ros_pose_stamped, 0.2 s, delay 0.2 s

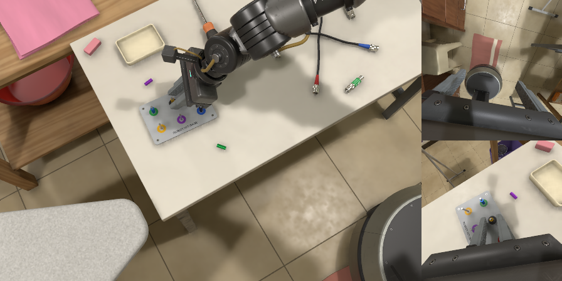R 581 -714 851, 54 -20 -82, -34 -94 0, 22. L 528 -3 947, 0 0 -100, 0 -100 0, 110. Camera 674 -353 1671, -13 -28 -95, -87 49 -2
right_pose: {position: {x: 0.5807, y: -0.7141, z: 0.8510}, orientation: {x: 0.939, y: -0.167, z: 0.296, w: 0.052}}
right_gripper: {position: 0.0222}
left_pose: {position: {x: 0.5277, y: -0.0033, z: 0.9469}, orientation: {x: -1.000, y: 0.000, z: 0.000, w: 0.000}}
left_gripper: {position: 0.1100}

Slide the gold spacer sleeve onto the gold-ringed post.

right_pose: {position: {x: 0.5803, y: -0.7139, z: 0.8483}, orientation: {x: 0.939, y: -0.167, z: 0.297, w: 0.052}}
right_gripper: {position: 0.0002}
left_pose: {position: {x: 0.5275, y: -0.0030, z: 0.9470}, orientation: {x: -1.000, y: 0.000, z: 0.000, w: 0.000}}
